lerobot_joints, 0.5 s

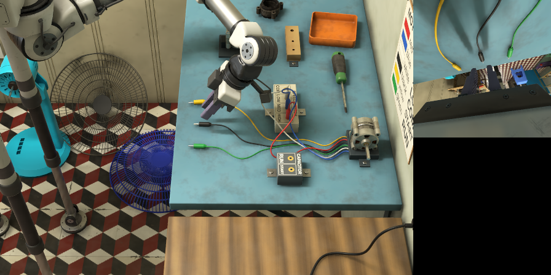R joints -36 100 95 97 53 102 122, 637 -108 55, -54 4 -84, -7 -100 0, 22. Torso joints 536. Camera 684 -1260 1238, -3 67 -74, 100 0 -4
{"j1.pos": -35.6, "j2.pos": 99.8, "j3.pos": 94.9, "j4.pos": 96.8, "j5.pos": 53.3, "j6.pos": 102.1, "j7.pos": 122.2, "grip.pos": 20, "t1.pos": 536.1}

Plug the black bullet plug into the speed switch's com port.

{"j1.pos": -32.2, "j2.pos": 100.7, "j3.pos": 100.6, "j4.pos": 91.6, "j5.pos": 47.5, "j6.pos": 103.7, "j7.pos": 126.1, "grip.pos": 20, "t1.pos": 535.4}
